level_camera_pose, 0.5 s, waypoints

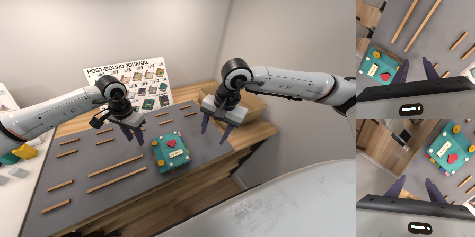R 139 396 278, 0 100 0, -80 -1 60, 70. L -185 444 288, 0 100 -1, -93 0 38, 48. Base. Camera 527, 0 73 69, 100 0 0
R535599319500600500420499560070 L454611322500600499407500538048 B500500500

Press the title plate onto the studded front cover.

R542597321500600500402500519070
